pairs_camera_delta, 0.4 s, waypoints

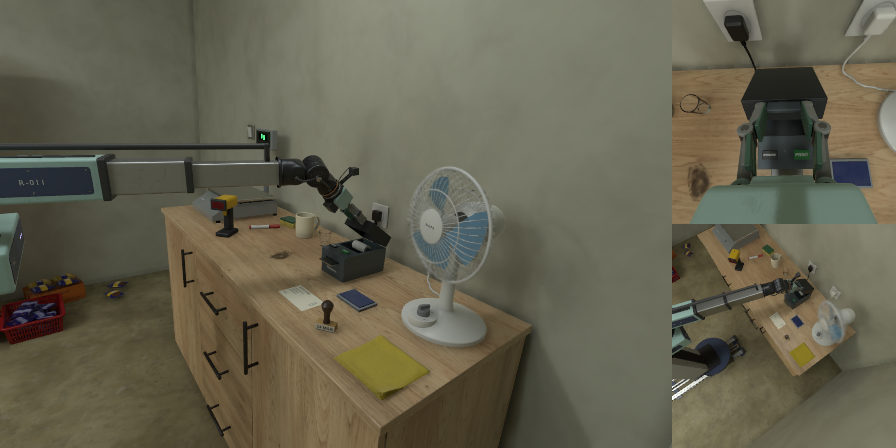R 64 -23 1104, 54 54 64, 61 27 -74, 44. Base. Camera 483, 6 -96 -29

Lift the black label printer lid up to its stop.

position x=+57 y=-40 z=+32 rotation rx=-5.6 ry=-2.0 rz=+6.3 grip=-4 | base forward=+0 left=+0 turn_left=+0.0
